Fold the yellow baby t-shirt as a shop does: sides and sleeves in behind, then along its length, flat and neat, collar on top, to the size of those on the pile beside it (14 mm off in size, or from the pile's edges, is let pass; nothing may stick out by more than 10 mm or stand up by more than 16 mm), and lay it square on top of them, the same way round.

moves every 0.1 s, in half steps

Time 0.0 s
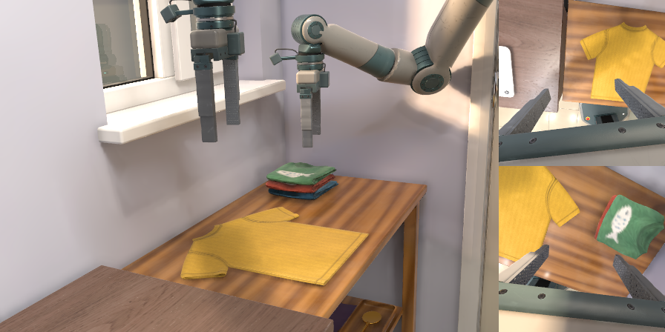C516 R535581594500600500525500597128e612544613 L486552492500600500525500597128e509477410

R502498500 L502498500
R502498498 L504498498
L506498496 B501501499
R504498496500498500500 L510498494500498500500 B503502497
R504498496 L512498490 B504503495
R504498494500496500500 L514500488500496500500 B505504494
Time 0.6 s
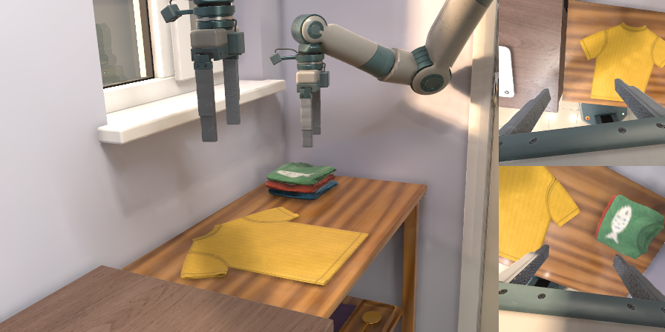C516 R535581594500600500525500597128e612544613 L485552492500600500525500597128e507477410

R506500492 L518500487 B506505492
R508498490500496500500 L524498485500496500500 B508505491
R510498490500496500500 L527498481500496500500 B509506490
R510498490500494500500 L529498479500494500500 B510507489
R510498488500494500500 L533498477500494500500 B511508487
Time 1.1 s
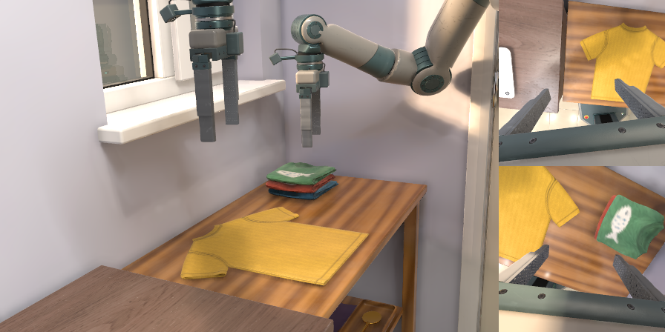C516 R535581594500600500526500597128e612544612 L485552492500600500526500597128e501477409

R510498486500494500500 L537498475500494500500 B512508486
R512498486500492500500e502496506 L539498475500492500500 B512509486
R512500486500492500500e504496508 L539500473500492500500 B513509485
R514498486500492500500 L541498473500492500500 B514509484
R512498484500492500500 L541498471500492500500 B514509484
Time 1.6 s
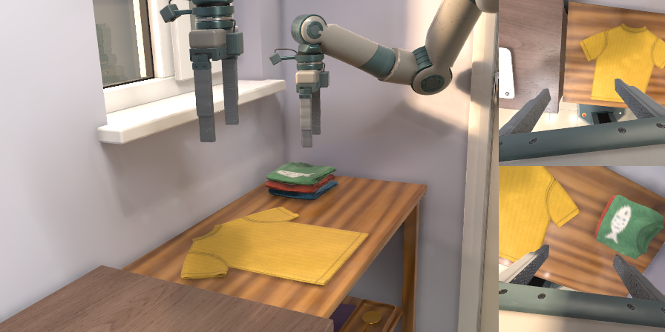C516 R535581594500600500526500597128e612544612 L485552492499600500526500597128e491477408

R512498484500492500500 L543498471500492498500 B514510484
R513498482500492500500 L545498469500492498500 B514510483
R515498482500492500500 L545498469500492498500 B515511483
R515498482500492500500 L545500471500492500500 B514510483
R514498484500492500500 L543500471500492500500 B514510483
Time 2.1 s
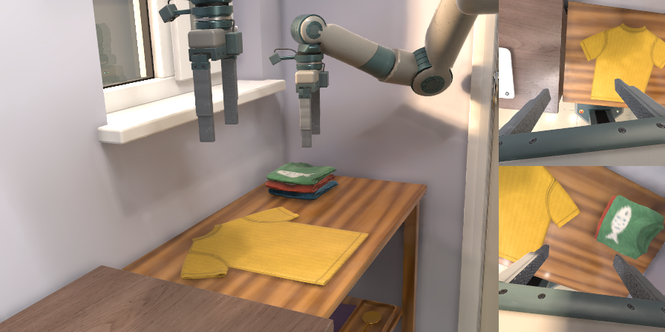C516 R535581594500600500526500597128e612544610 L485552492500600500526500597128e480478408

R514500486500492500500 L543500471500492500500 B514509484
R514500486500492500500 L543496473500492500500 B514510485
R512500486500492500500e504496506 L539498473498492500500 B513509485
R510498486500492500500 L537498473498492500500 B512509486
R512498488500494500500 L537498475 B511508487
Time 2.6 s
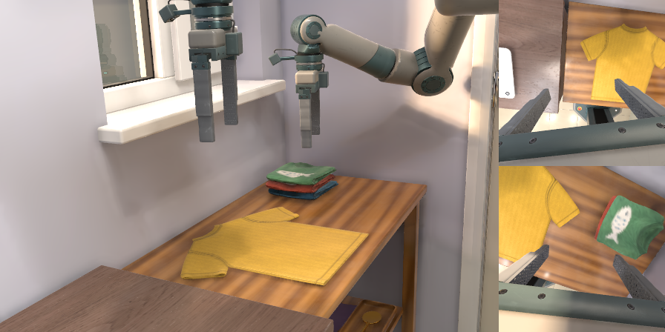C516 R534581594500600500525499597128e613544609 L484552492500600500525500597128e469479409

R510498490500494500500 L535498479500494498500 B510507488
R510498488500494500500 L531498481 B509506489
R508498490 L526498483500494500500 B508506490
R508498492498496500500 L524498485 B507505492
R508498492500496500500 L520498487500496500500 B506504493
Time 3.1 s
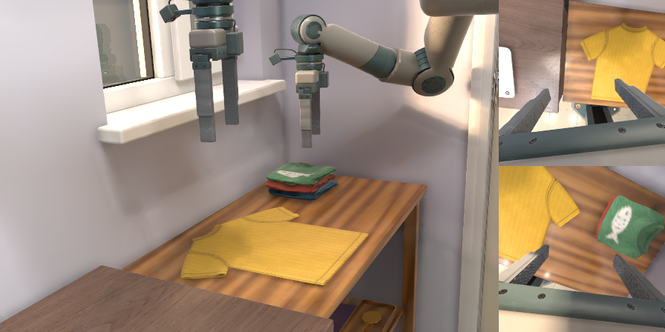C516 R535581594500600500526500597128e613544608 L485551492500600500525500597128e462480411

L518498489 B505503495
R506498496 L514498492 B504503496
L510498494500498500500
B500501499
hold
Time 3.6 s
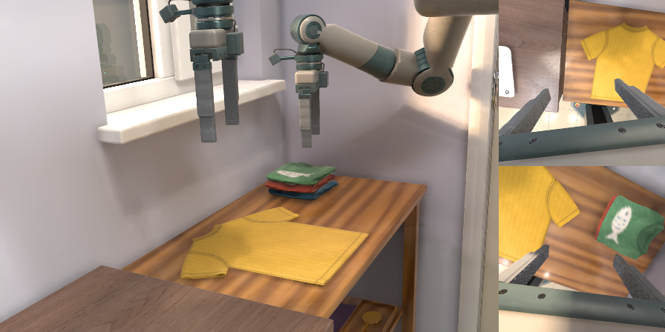C516 R534581594501600500525499597128e613544608 L485552492500600500525500597128e459480411

hold
hold
hold
hold
Re498494510 L502500500
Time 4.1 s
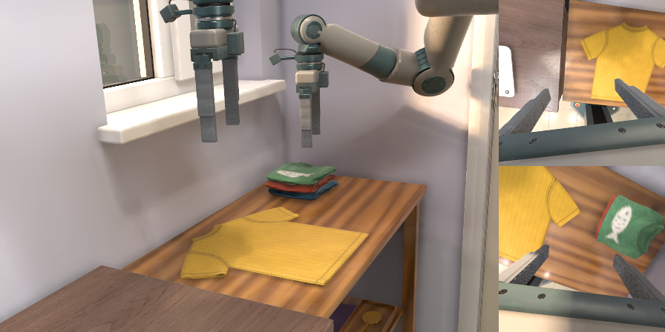C516 R535581594500600500525499597128e613544608 L485552492500600500525500597128e459480411

L502504498
R504496500e493496526 L504512498e500514500
Re489500532 L502520498e500522500
Re487502540 L502528500e500532502
Re485502542 L502532500e500536502
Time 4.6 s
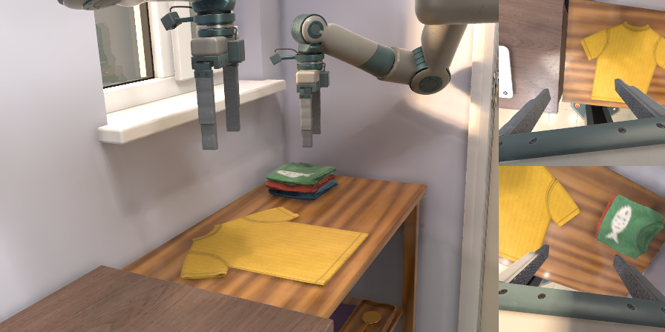C516 R535581594500600501525499597128e612544612 L485555491500600500525500597128e460483411

Re483502546 L502538500e500540502
Re481502547 L502544498e500546502
R502496498e477502549 L502548500e500550502
Re477502549 L502550500e500554502
R502500502 L502498504
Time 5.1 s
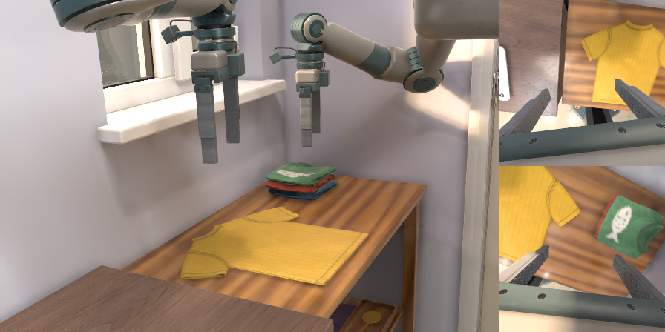C516 R535581593500600501525499597128e610544619 L485560491500600500525500597128e459489411

R502504500
hold
hold
hold
R498500486500502500495e490494508 L500502500500502500497
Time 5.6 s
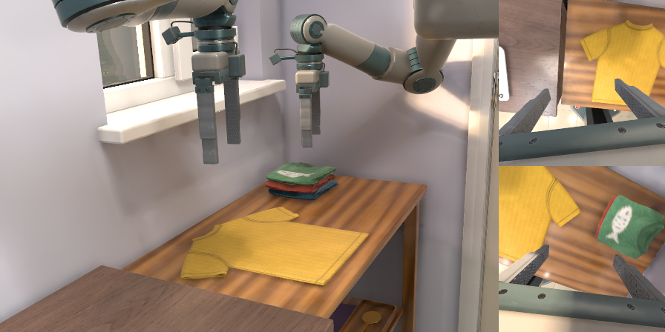C516 R535581593500600500526499597127e610544619 L485561492500600500525500597127e460489411

R495500472500502500489e482488511 L498508502500502500492
R489500458500504500500e470486513 L494514506500504500500
R485502448500504502491e462486509 L492516510500504500494
R484504436500504502500e454486509 L490520512500504500500
R482504425500506502491e448482509 L490522512500506500493
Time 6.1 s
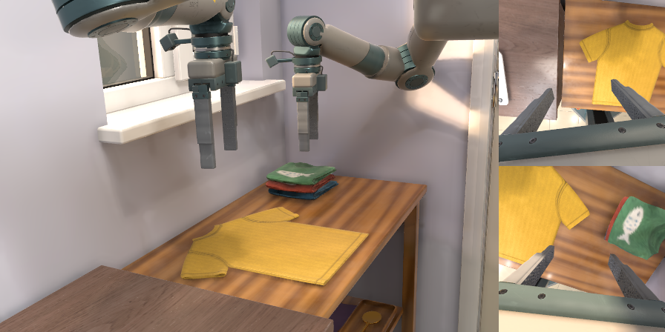C516 R532582584500600501528499596099e604542620 L484564493500600500527500596107e460491412

R482504417500506500500e438480504 L488524512500506500500
R482506411498508500490e432480500 L486526512500506502492
R483508405498508500500e426482494 L486530514500506502500
R483508401498508500490e420484488 L486532516502508500491
R483508397498508500500e414484482 L484532516502508500500
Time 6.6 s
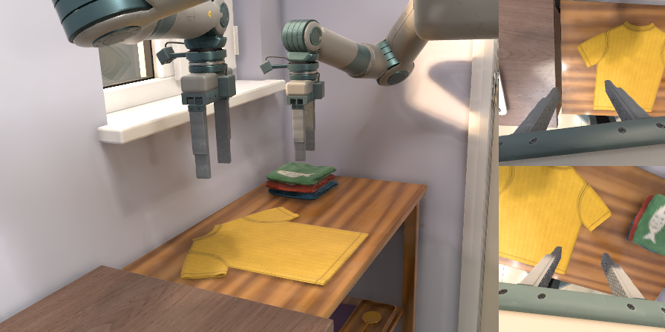C516 R528584565500600501533499594079e590538620 L480570496500600500532500595090e460493414

R483508393498508500491e411482475 L484532516500508500492
R485510390498508500500e407482469 L482534515500508502500
R485510390498508500491e405480463 L481534517500508502491
R489512390498508500500e403478459 L481536517502510502500
R489512388498508500492e403476453 L481534517500510500491
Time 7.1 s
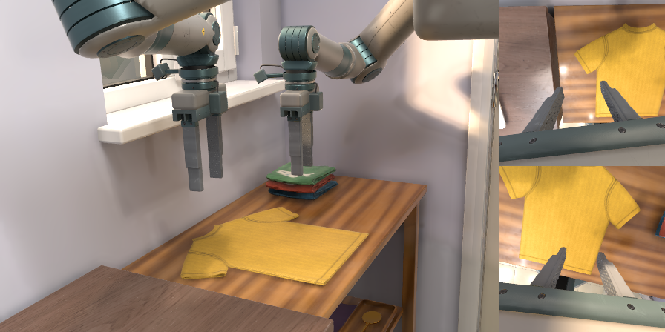C516 R524586542500600501539499592053e571535613 L476578499500600500538500593064e460496417

R493512390498508500500e405474449 L483534518500508500500
R495512390498508502493e416486438 L483534518500508500492
R497512394e428496430 L484534516500508500500
R499514396500506500494e432496428 L484532516502508502493
R501514400500506500500e442500426 L485530518502508502500
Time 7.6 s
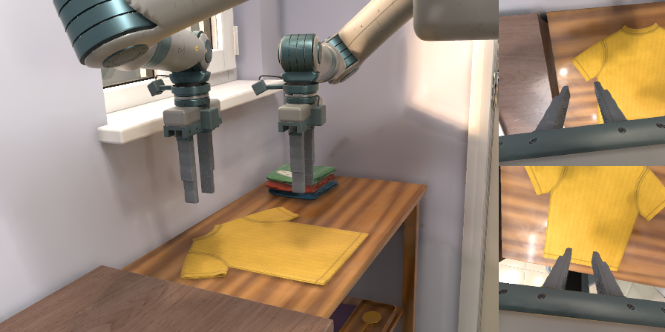C516 R523589520500600501544499590040e553532600 L472585503500600500543500590049e460500421

R503514406500508500496e454508425 L486528516500508502494
R504512412 L488528516500506500500
R506512418498506500496 L488524514500506500495
R506510426 L490522512
R508510432498504500500 L490520512500506500497
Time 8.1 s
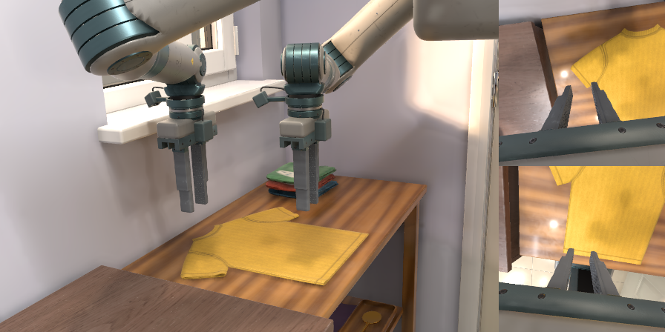C516 R523592504500600501547499588032e546535584 L469590505500600500547500588038e460502424

R508508442500504502500 L492518510
R507506452500504502500 L494514508500504502500
R505504470
R502500486498502500497
R502500498498500500497 L502498502
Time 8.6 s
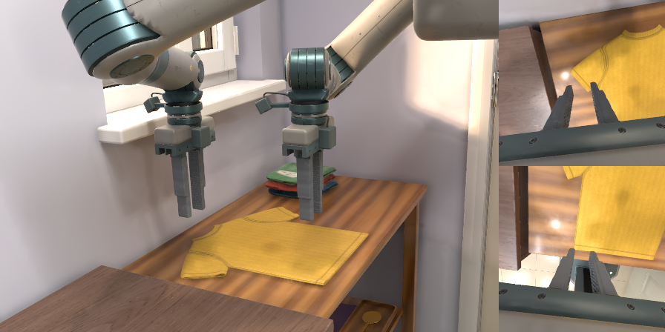C516 R524594495500600501549500587029e545538576 L468593507500600500549500587035e460503425

L502498502500500500500
hold
R504498500
hold
hold
hold
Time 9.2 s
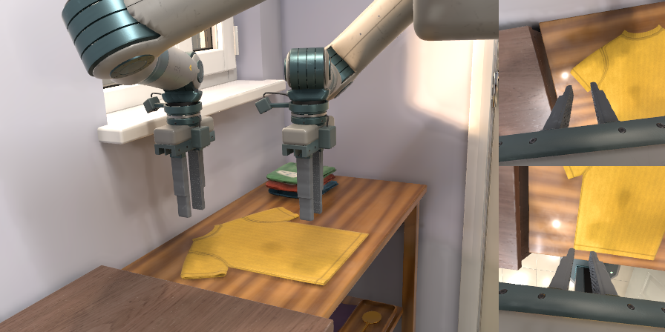C516 R524594495500600500549500587029e545538576 L467593507500600500549500587035e460503425

hold
R504498502 L506496502
R506498502
hold
hold
R502498500
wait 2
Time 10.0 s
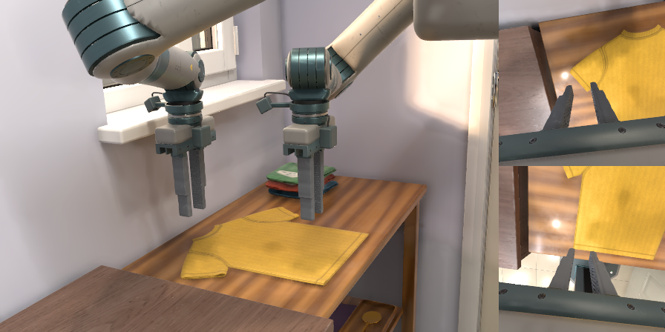C516 R524594495500600500549500587029e545538576 L468593507500600500549500587035e460503426

R502502500 L502502500
R504514500e496510502 L502514500e500514502
R504532500e496528502 L504532500e500532502
R502552502e498546502 L504550500e500550502
R502564502e502558500 L502562502e502560502
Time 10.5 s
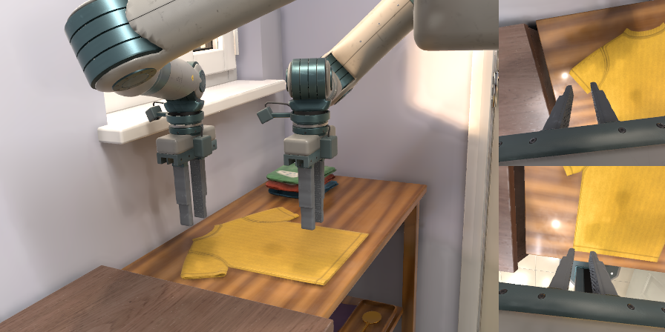C516 R524599495500600500549500587029e545542576 L468599507500600500549500587035e460507426

R502564502e502558500 L502562502e502560502
R502558500e500556500 L502556502e500558502
R502554500e500554500 L504554500e500556500
R502548500e498552500 L502548500e500554500
R502538500e494548500 L502538500e498548498
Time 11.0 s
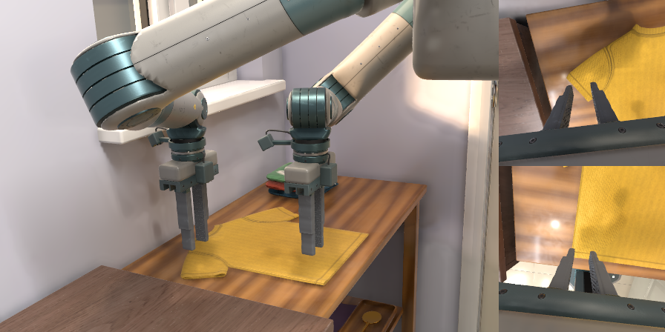C516 R524612495500600500549500587029e545554576 L468611507500600500549500587035e461519426

hold
hold
hold
hold
hold
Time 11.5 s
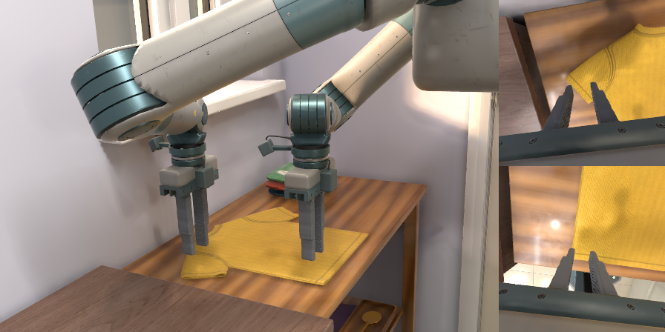C516 R524613495500600500549500587029e544558576 L468613507500600500549500587035e460523426

hold
R502504500 L502506500
R502510500 L502510500
R504518500 L502518498
R504524498 L500522498
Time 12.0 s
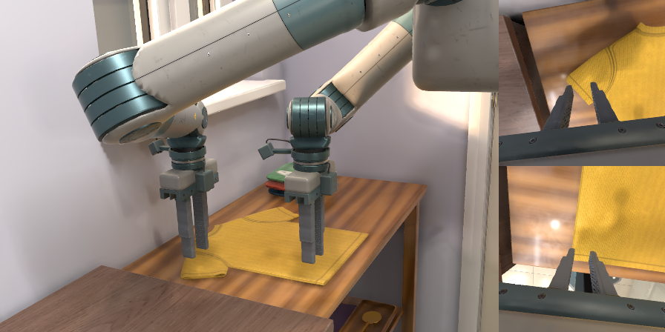C516 R524615495500600500549500587029e545558576 L468615507500600500549500587035e461524426

R502528498 L500526498
R502530496 L500530498
R502530498 L502530498
R502528498 L502528496
R502524498 L500522498
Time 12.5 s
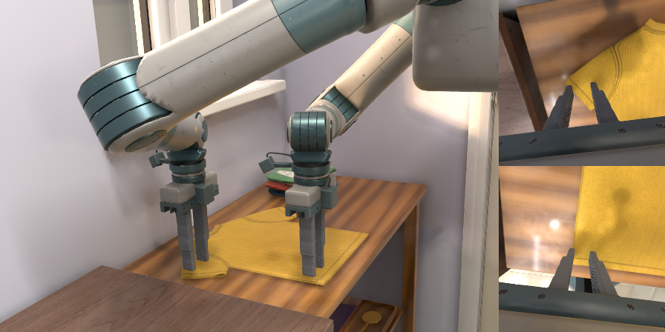C516 R524622494500600500549500587029e547560575 L467621506500600500549500587035e462527426

R502518498 L500518498
hold
R502504500
L502500500
R502500500
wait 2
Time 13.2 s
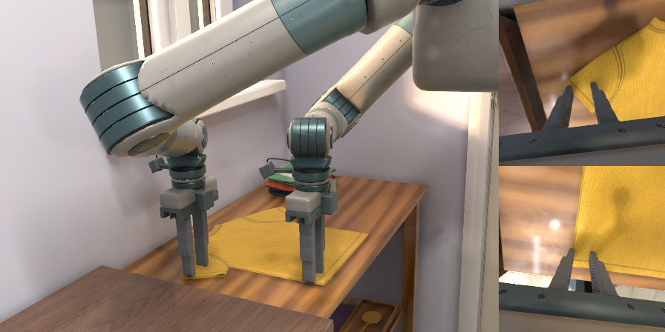C516 R524624494500600500549500587029e548561575 L467623506500600500549500587035e462528426

R502504500 L502506502
R502510500 L502512502
R504510500 L502512502
hold
hold
hold
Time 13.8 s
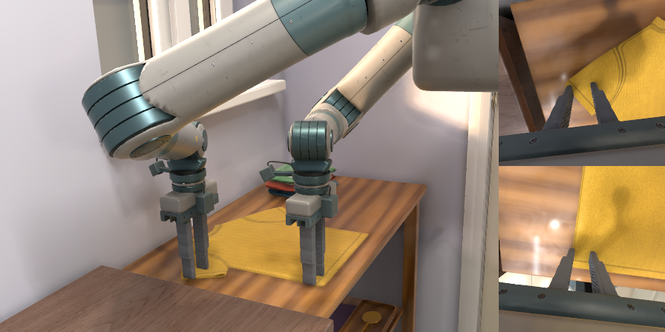C516 R524625494500600500549500587029e548562575 L467625506500600500549500587035e463529427

R502504502 L502504500
R502506502 L502506502
hold
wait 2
R502508500 L502508500
R502510500 L502510500
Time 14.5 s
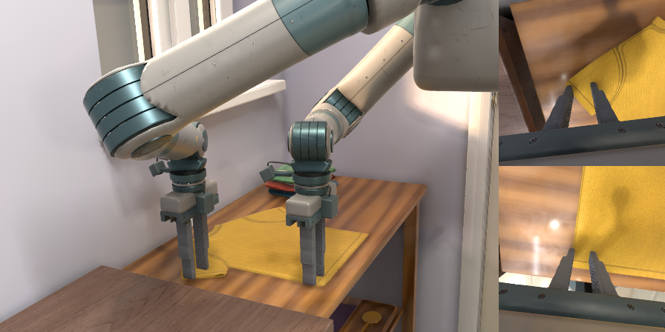C516 R524625494500600500549500587029e548562575 L467625506500600500549500587035e463529427

hold
hold
R502506502 L502506502
R502502504500500500497 L504502502502500500495
R504502504 L504502506
R506502506500500500493 L506502506500500500493
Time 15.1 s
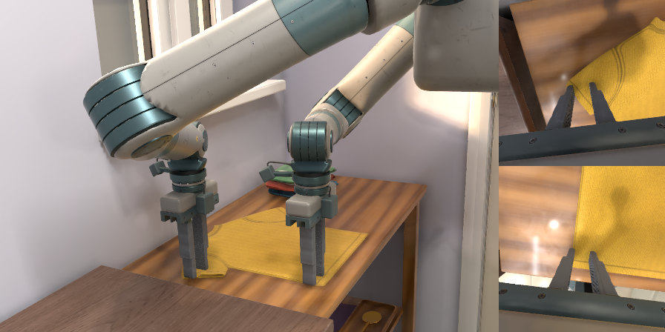C516 R524625494500600501549499587029e548562574 L467625506500600500549500587030e463529427

R506502508 L508502508500500500500
R506502508500500502490 L508502508500500500496
R506502508 L508502508
R506502506498500500497 L508502506500500500496
L506502506
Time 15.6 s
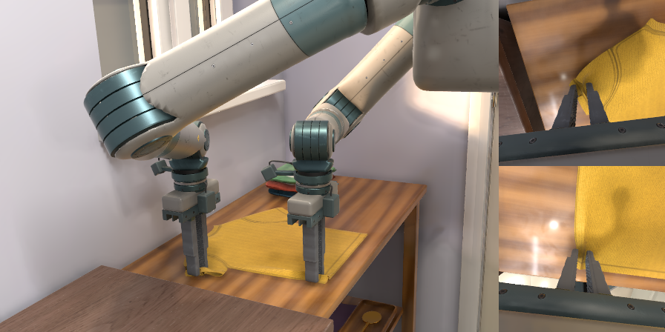C516 R525625495500600501549500587016e549562576 L468625508500600500549500587018e463529428

R504502506500500500497 L506502506500500500495
R504502506 L506502508
R504502506500500500497 L508502506500500500496
R506502506500500500500 L508502506
R504502506 L506502506
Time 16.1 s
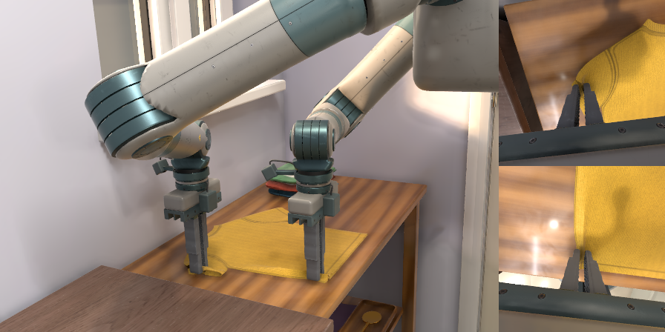C516 R525625496500600500549500587009e549562577 L468625509500600500549500587009e462530429

hold
R504502504
L504502502
R502502502500500500497 L504502502502500500497
R502502502
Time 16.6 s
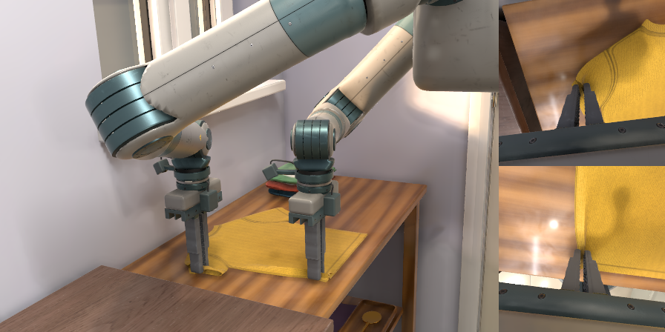C516 R526625496500600500549500587004e550562577 L469625509500600500549500587004e463530430

R502502502500500500503
L504502500500500500503
R502502502500500500495 L504502500500500500495
hold
L502502500
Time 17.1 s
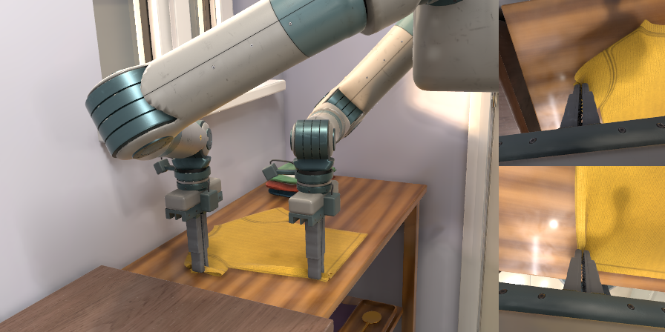C516 R526625496500600500549500587003e550562577 L469625509500600500549500587003e463530429

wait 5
R502498502e496494504 L502494500
R502494502e494492504 L502484500
R502492502 L504476500498500500500
R502490500498500502500 L504472502
R504490500 L506472504498500502500
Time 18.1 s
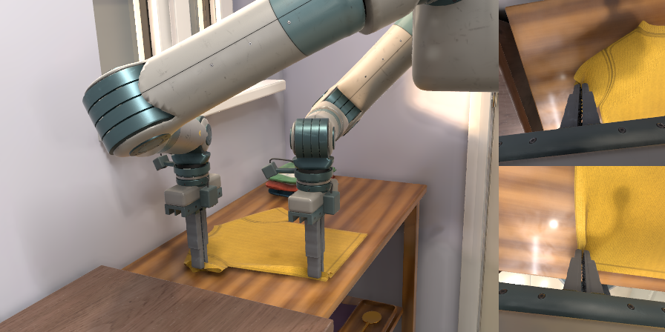C516 R525624497500600500549500587003e549561578 L469622509500600500549500587003e462528429

R504490502496500502500 L506470508496500502500
R504492502496500502500 L508470510
R504492504496500504500 L508468510494500504500
R504490504494500504500 L508468512494500504500
R504490504492500506500 L510466514492500506500
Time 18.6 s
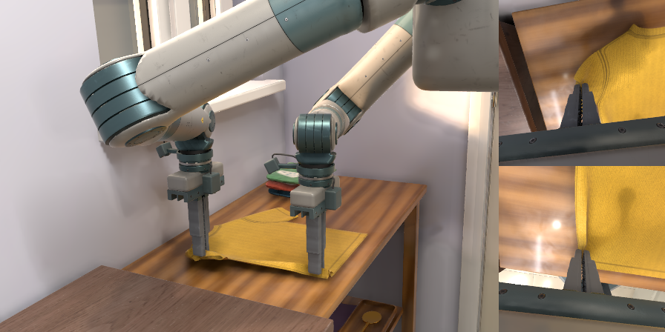C516 R526623497498600497549503587003e550561580 L470617511498600497549503587003e461526432

R504490504492500506500 L511466518490502504500
R506490506490500506500 L515466522490502506500
R506490506488500506500 L515468524488500506500
R508490508488500506500 L517470526488500508500
R508492508486500508500 L519470529486500508500
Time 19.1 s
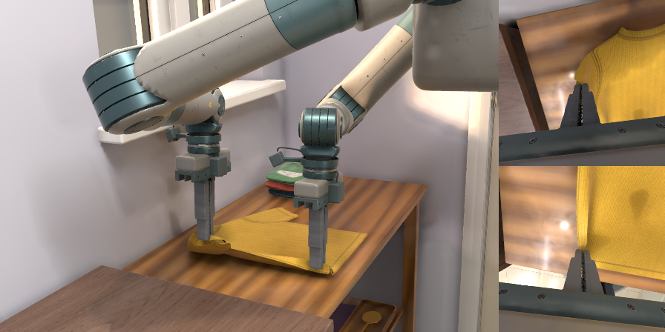C516 R526621498494599490548511587003e554561586 L472610515495599490549511587003e459524441

R508492508486500508500 L519470533486500510500
R508492510484500510500 L523474535484500510500
R508492510484500510500 L523478537484500510500
R508492512482500511500 L525480539482500509500
R508494512482500509500 L525482541482500509500
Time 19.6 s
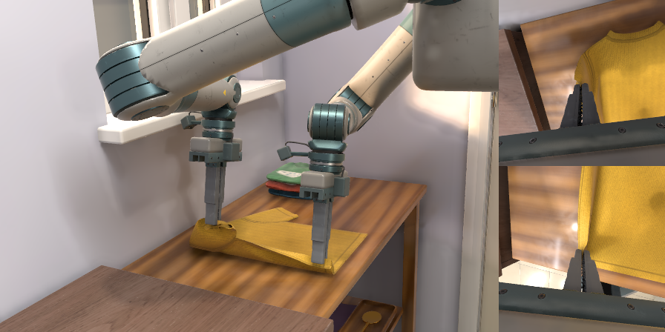C516 R527620500489598481547522585003e561562594 L476606522489597480548522585003e460522457

R508496510482500511500 L525486541482500511500
R508496510482500511500e547498549 L525490541482500511500
R510496510482500511500 L527494541482500511500e525488601
R508496512482500509500 L527496541482500511500e525476601
R508498508486500508500 L519498531e518476575
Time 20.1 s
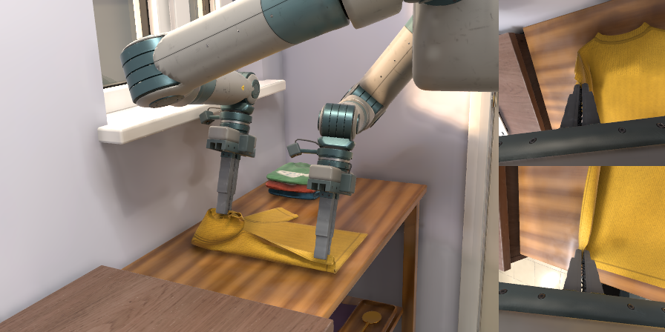C516 R529619503481593467545538581003e570563604 L481604531481592467545538580003e464521477

R504498504
hold
hold
hold
hold
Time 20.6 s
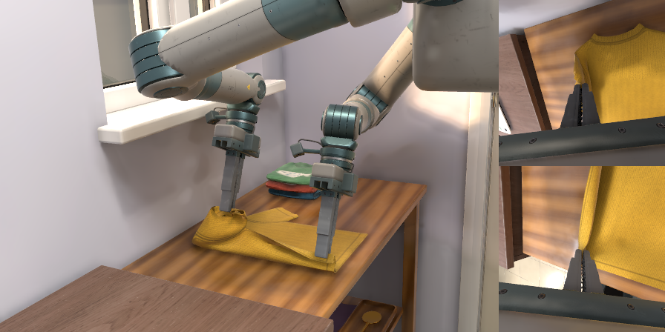C516 R529619503479591464544541580003e573563606 L482604533480591464545541579003e465519482

hold
hold
L500500498
hold
hold
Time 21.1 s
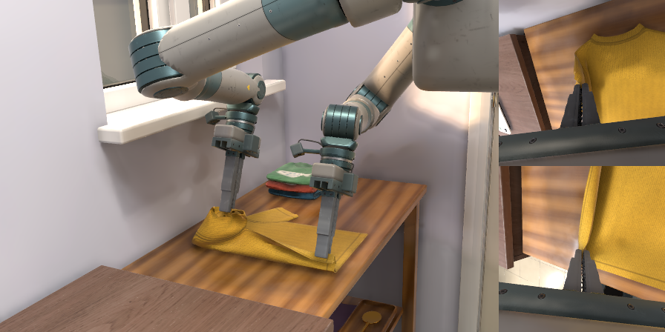C516 R529619503479591464544541580003e573563606 L482604533480591464545541579003e465519482

R502500502494500502500 L510502510494500504500e513490536
R506500506488500506500 L517504524488500508500e526482569
R508500510484500510500 L523508537484500510500e539484589
R510500510482500511500 L525510541482500509500e547486593
R508500510482500511500 L523514537484500510500e549486589
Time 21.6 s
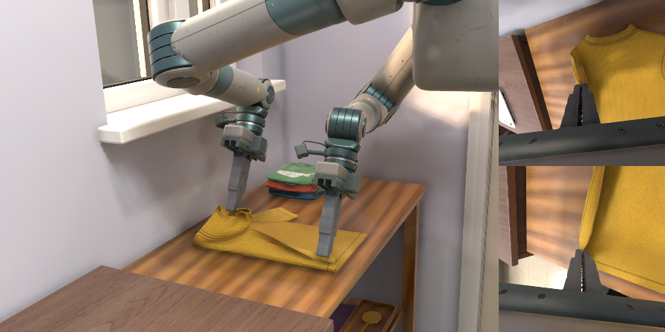C516 R530619505475587457542550576003e580563610 L486606539476586456542550575003e470517493

R506502508484500510500 L521518533484500510500
R506502506486500508500 L517520530486500510500
R504502506486500508500 L517522528488500508500
R504504506488500508500 L515524524490502508500
R504506504488500508500 L515526520490502508500
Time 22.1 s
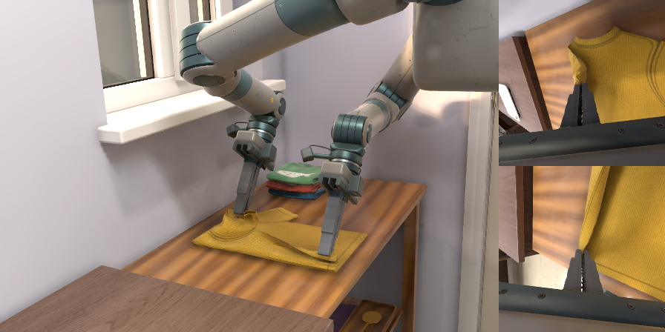C516 R531620507471580448539560570003e589562616 L489611545471580447539560570003e481518508

R506506502490500506500 L513526518492502508500
R504504502492500506500 L512526516492500506500
R504504502492500504500 L508526512494500504500
R502504500494500504500 L506526510494500504500
R502504498494500502500 L506526508
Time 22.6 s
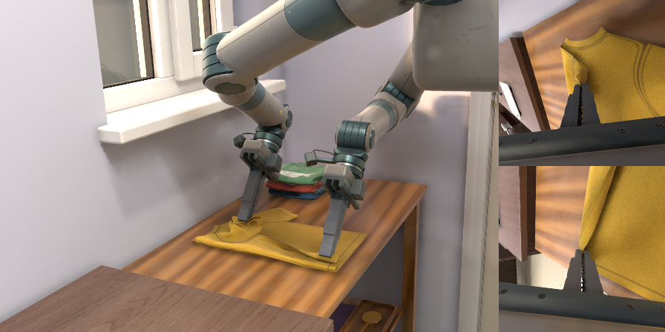C516 R532621508468576444537565566003e595562618 L491616549468576443537565566003e490524515

R502504498496500502500 L506524506496500504500
R502504500 L504522504
R502506500498500502500 L504522500
L504520500
R502504498 L502518500
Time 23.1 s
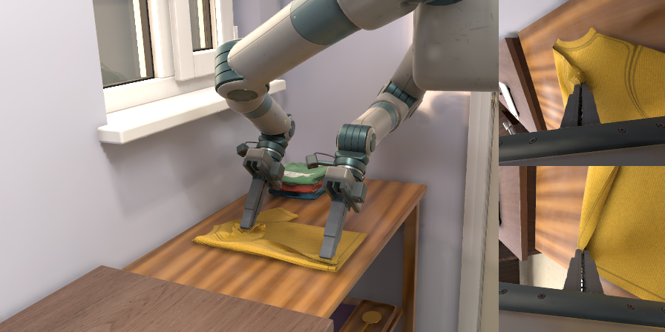C516 R532622508467575442536567565003e597562619 L492621550467574442536567565003e496528518

L500512498
hold
hold
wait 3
R498498496
R498498494 L500498496
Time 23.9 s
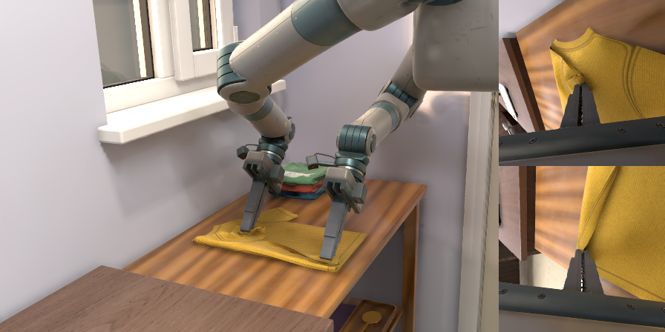C516 R532623508467575442536567565003e597562619 L492623550467574442536567565003e497529518

hold
hold
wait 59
R500498496 L498496494
R498496494500500500510 L498494494500500500510
R498494492500500500506 L496492492500500500506
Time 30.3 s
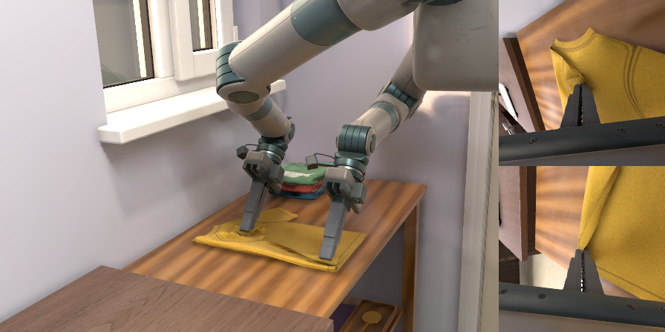C516 R532622507467575442536567565012e596562618 L491622549467574442536567565009e496528517

R496492492 L498492492500500500506
R496492492500500500506 L498492492
R496492492500500500512 L498492492500500500505
R498494492 L498492492
R498494492500500502506 L498492492500500500506
